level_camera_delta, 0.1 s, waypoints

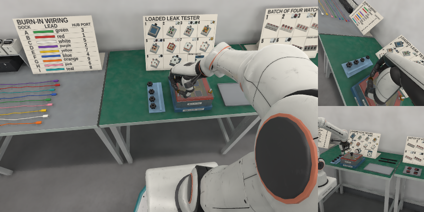R 94 560 491, -1 100 0, -58 -1 81, 4, tips 25 49 155, 26 83 157, 9 64 89, -15 61 79, -31 60 72. Base. Head -6 54. Camera 673, 0 81 59, 100 0 0

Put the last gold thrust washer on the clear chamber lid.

R500503500500500500496t501508497i501493497m500500500r500500500l501499501 B500500500 E500500
